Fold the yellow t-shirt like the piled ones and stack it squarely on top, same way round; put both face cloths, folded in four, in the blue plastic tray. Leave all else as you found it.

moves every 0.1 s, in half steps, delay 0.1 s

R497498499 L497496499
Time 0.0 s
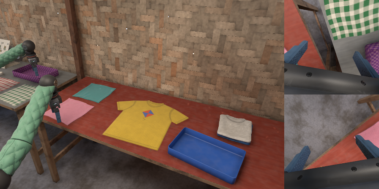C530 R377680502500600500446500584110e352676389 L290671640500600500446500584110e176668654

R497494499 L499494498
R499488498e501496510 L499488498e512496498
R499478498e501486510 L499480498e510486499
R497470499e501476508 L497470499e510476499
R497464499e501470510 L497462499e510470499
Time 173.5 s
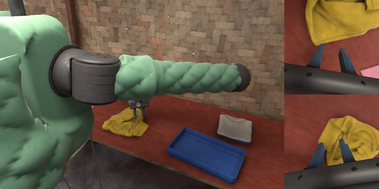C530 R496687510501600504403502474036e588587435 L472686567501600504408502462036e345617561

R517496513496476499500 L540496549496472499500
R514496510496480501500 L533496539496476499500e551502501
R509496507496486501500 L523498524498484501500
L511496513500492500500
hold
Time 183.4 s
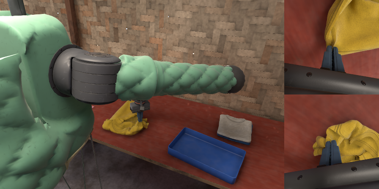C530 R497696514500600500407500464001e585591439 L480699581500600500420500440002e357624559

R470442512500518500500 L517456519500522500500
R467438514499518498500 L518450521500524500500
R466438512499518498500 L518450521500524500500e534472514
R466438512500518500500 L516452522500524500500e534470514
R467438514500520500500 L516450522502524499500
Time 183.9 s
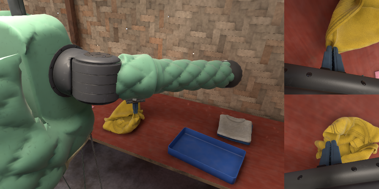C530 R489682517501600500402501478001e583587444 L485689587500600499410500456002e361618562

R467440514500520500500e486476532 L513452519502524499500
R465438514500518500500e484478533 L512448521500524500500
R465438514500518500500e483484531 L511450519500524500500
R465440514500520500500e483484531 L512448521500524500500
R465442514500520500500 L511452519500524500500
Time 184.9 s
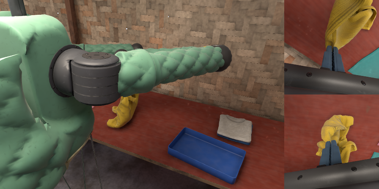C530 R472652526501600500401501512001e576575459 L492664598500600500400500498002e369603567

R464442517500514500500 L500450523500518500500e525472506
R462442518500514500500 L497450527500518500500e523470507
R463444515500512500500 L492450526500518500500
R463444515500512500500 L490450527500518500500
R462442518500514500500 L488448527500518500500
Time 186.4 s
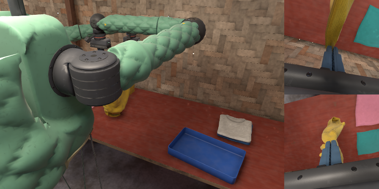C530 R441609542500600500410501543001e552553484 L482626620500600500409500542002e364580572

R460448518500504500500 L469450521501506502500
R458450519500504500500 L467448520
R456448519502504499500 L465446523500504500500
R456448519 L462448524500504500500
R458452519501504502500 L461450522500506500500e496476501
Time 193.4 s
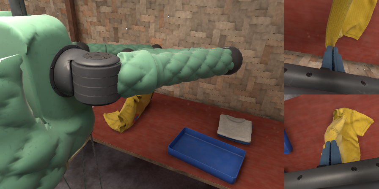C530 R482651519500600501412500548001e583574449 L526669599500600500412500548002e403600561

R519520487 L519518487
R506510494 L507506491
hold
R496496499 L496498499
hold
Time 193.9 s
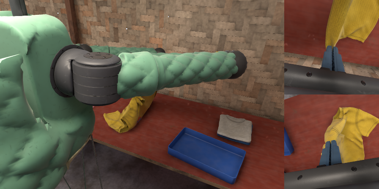C530 R486655517500600501412500548001e585576444 L529673597500600501412500548002e408602558

hold
hold
R498498501 L497496499
R497498503 L496496501
hold
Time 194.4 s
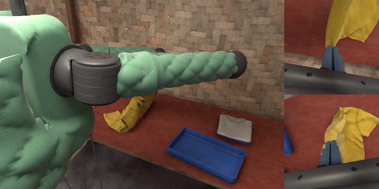C530 R486655517500600501412500548001e585576444 L530673597500600500412500548002e409602558

hold
hold
hold
hold
hold
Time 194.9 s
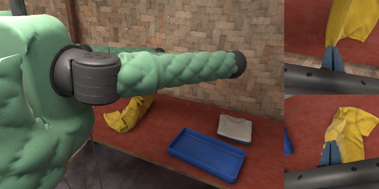C530 R486655518500600501412500548001e585576444 L529673597500600500412500548002e408602558

hold
R496496499e499506503 L496494499e523502492
Re499510503 Le521506493
Re501514502 Le521512495
R497496499e500516500 Le521518495
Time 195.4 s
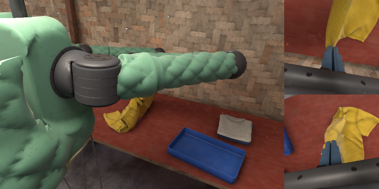C530 R486655518500600501412500548001e585577444 L529673597500600500412500548002e408602558

Re502520499 Le520520495
R497494499e500522500 Le520522495
Re501522502 Le520524495
Re501522502 Le520526495
Re501524502 Le520526495
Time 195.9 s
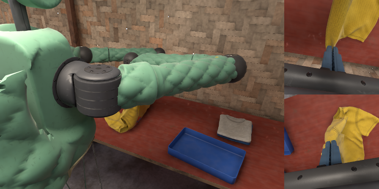C530 R486655518500600501412500548001e586580444 L529673597500600501412500548002e407607560

Re501524502 Le520524495
Re501524502 Le520524495
Re501524502 Le520524495
Re501526502 Le520526495
R496498499e501526502 Le520526495
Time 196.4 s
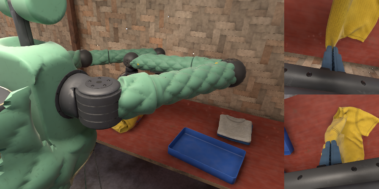C530 R486655518500600501412500548001e586585443 L529673597500600500412500548002e407612561

R496498499e499522503 L497496499e520522495
Re499518503 Le521518495
R497498499 L497498499
hold
hold
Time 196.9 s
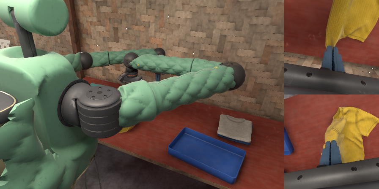C530 R486655518500600501412500548001e586589443 L529673597500600500412500548002e406616562

hold
hold
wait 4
R502504495 L504504494
R511512490 L511512490
R521522486 L520520485
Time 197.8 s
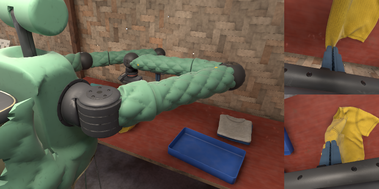C530 R486655517500600501412500548001e587589443 L530673597500600500412500548002e407616562

R526528483 L524526485
R525530481 L526530485
R526530483 L528530482499500498500
R526530483498500501500 L528528482
R526530483 L526528483
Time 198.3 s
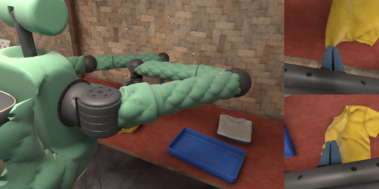C530 R493663513500600501412500548001e590593435 L537681593500600500412500548002e414620558

R528530482 L526528483
R528530482 L526530483
R528530484 L528528482
R526530485 L526528483
R526530483 L526528483
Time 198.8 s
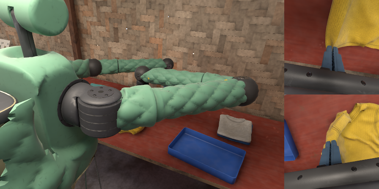C530 R501672509499600500412500548001e594597426 L545690589500600500412500548002e422624553

R526528483 L526530483
R526530483 L530530481
R526530483 L526528483e560506460
R521522486e504508482 L519520487
R514512491 L512510492
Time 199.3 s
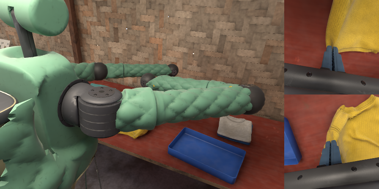C530 R509680505499600500412500548001e596601418 L553698585500600500412500548002e431627547

R505504496 L504504492
L499500496
hold
hold
hold
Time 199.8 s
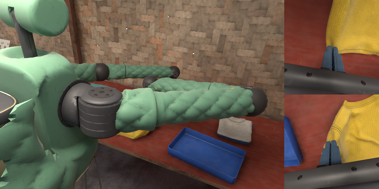C530 R511683504499600500412500548001e597601415 L555700584500600500412500548002e434627545

hold
hold
hold
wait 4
R508512493 L499502498499500496500
R519526489 L503510497495500493500
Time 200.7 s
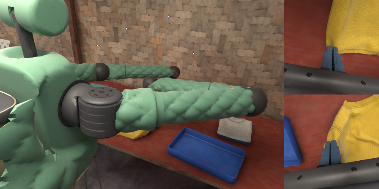C530 R511683504499600500412500548001e597601415 L555701584501600500412501548002e434627545

R525534487 L506516500494500489500
R526536489501500497500 L509518501493500486500
R520532491 L506518506493500486500
R512524498 L507516508493500486500
R508514504 L508510510492500484500
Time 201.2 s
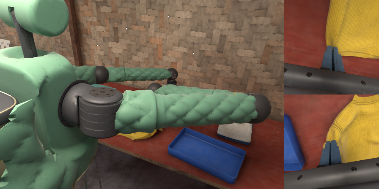C530 R518692501500600500412500548001e598605410 L557706585511599494413512547002e433632544

R503506508499500496500 L506510511492500484500
R490496514497500491500 L497506516493500486500
R477488521494500487500 L491498518493500486500
R471482521494500487500 L484492514496500489500
R468480517494500489500e483490561 L482488508497500492500
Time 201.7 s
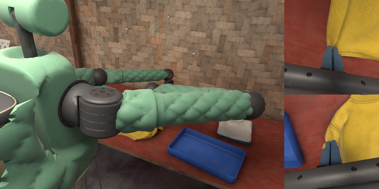C530 R516693505506600497412507547001e596605416 L558708589523596487415527546002e430636544

R469480513495500491500 L483484506497500492500
R469482513494500489500 L487482505495500493500
R469484513494500489500 L487486505496500495500
R467486516494500489500 L486488503496500495500
R467490516495500491500 L485492505498500494500
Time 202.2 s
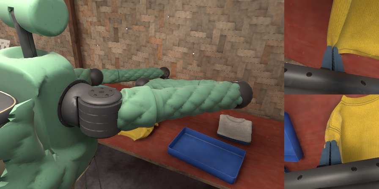C530 R509689509516598492413518547001e591603431 L555705591528595485417532545002e423638548

R467494516495500491500 L483492506498500494500
R467498514494500489500 L483494506498500494500
R469502513496500489500 L485494505496500495500
R469506513496500489500 L487496505496500495500
R469508515494500489500 L485498505498500494500
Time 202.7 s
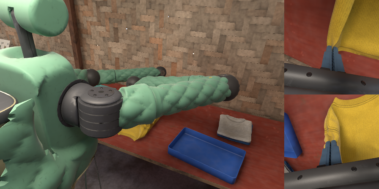C530 R501689513524596488415527546001e585603445 L551705593533593482418537544002e418640550

R467510516494500489500 L485500505498500494500
R467512516494500489500 L485500505498500494500e507502495
R469514513495500491500 L487502505498500494500
R470518512495500491500 L485502505498500494500
R476516510497500491500 L486502503496500495500
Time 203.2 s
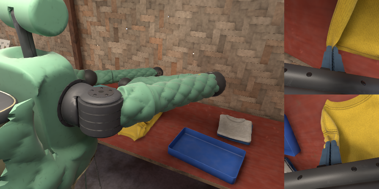C530 R493693517533593482418537544001e576605459 L548706594537591480420542543002e413641551

R482510508497500492500 L490500501
L496498499499500498500
L497496499
hold
R497498499
